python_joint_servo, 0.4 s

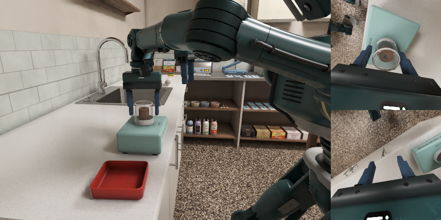R joints 133 35 -116 101 -53 87 -108, 416 -148 183, -6 2 -100, 27 96 0, 56. L joints 109 11 -105 67 -68 88 -28, 535 40 111, -1 0 -100, 99 15 -1, 68. Torso joints 364. Camera 356 644 302, 17 -94 -29, -98 -18 -1
right.servo_j([2.321, 0.611, -2.026, 1.760, -0.918, 1.516, -1.884])
right.gripper.move(0.056)
left.servo_j([1.908, 0.192, -1.837, 1.174, -1.183, 1.528, -0.493])
left.gripper.move(0.068)
torso.move(0.364)

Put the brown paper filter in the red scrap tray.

left.servo_j([1.875, 0.198, -1.775, 1.175, -1.241, 1.564, -1.335])
